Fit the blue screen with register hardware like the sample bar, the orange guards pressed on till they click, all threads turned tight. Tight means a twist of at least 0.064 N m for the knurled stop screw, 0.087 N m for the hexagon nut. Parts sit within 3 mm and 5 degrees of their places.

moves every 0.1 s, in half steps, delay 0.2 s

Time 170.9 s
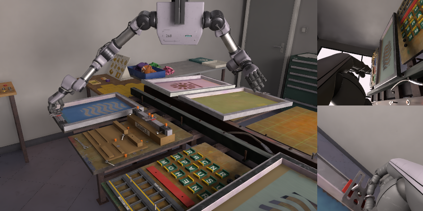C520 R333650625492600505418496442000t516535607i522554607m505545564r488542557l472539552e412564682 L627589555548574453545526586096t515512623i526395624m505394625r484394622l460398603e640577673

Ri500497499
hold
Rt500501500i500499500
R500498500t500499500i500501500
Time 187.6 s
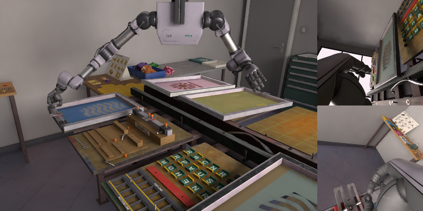C520 R334641626504600500405503531005t515531609i522557610m505545564r488542557l472539552e411564674 L627589555548574453545526586096t515512623i526395624m505394625r484394622l460398603e640577673

hold
R500510500
R500520500
R502526500500502502500
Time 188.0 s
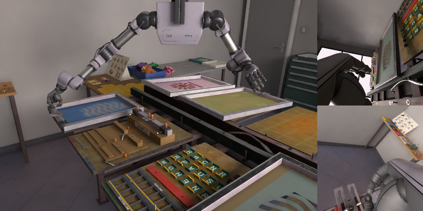C520 R334641626503600500405503531005t515531609i522557610m505545564r488542557l472539552e412564674 L627589555548574453545526586096t515512623i526395624m505394625r484394622l460398603e641577673

R502522500
R500512500500500500500
R500504500
hold
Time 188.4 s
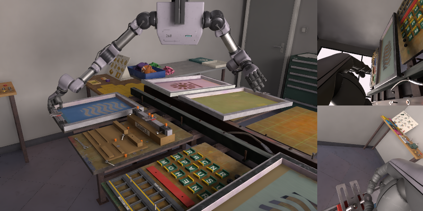C520 R334645626502600500405502531005t515531609i522557610m505545564r488542557l472539552e414567671 L627589555548574453545526586096t515512623i526395624m505394625r484394622l460398603e641577673

hold
R500502500
R500506500
R500508500
R500508500
